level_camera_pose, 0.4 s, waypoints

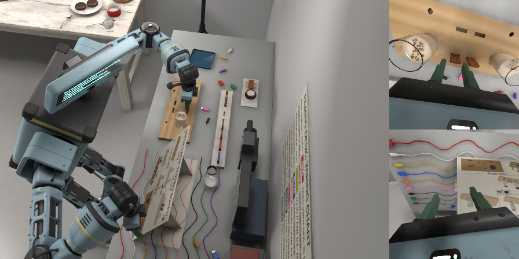R -164 1257 517, 13 99 0, -11 1 99, 72. L 2 1404 1189, 0 100 0, 15 0 99, 38. Base. Camera 1492, 2 80 59, 100 -2 0
R459814379513599500489501599072 L501851547500600500515500599038 B500500500

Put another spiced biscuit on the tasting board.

L517842537500600500515500599038
